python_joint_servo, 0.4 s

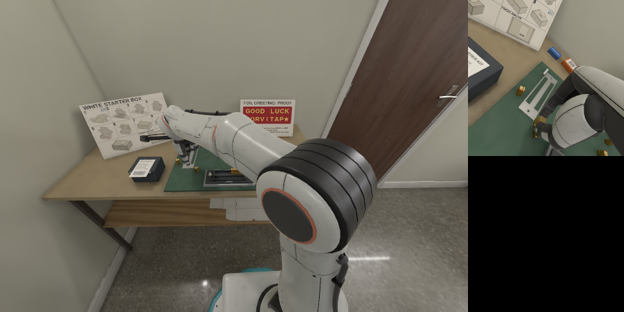R joints -38 9 97 -39 50 31, 587 347 109, 1 1 -100, 99 13 1, 0, tips 21 51 176, 23 81 178, 10 63 90, -14 60 80, -31 59 72. Torso joints 313. Base. Head -3 40. Camera 26 154 590, 77 -3 -64, -4 -100 0
arm.servo_j([-0.658, 0.160, 1.694, -0.686, 0.877, 0.547])
arm.gripper.move(0.000)
arm.move_thumb(0.021, 0.051, 0.176)
arm.move_index(0.023, 0.081, 0.178)
arm.move_middle(0.010, 0.063, 0.090)
arm.move_ring(-0.014, 0.060, 0.080)
arm.move_little(-0.031, 0.059, 0.072)
torso.move(0.313)
base.move(0.000, 0.000, 0.000)
head.move(-0.044, 0.697)

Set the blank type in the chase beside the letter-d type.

arm.servo_j([-0.524, 0.038, 1.821, -0.631, 0.918, 0.464])
arm.move_thumb(0.023, 0.064, 0.172)
arm.move_index(0.024, 0.069, 0.174)
arm.move_middle(0.009, 0.063, 0.090)
arm.move_ring(-0.015, 0.061, 0.080)
arm.move_little(-0.030, 0.059, 0.072)
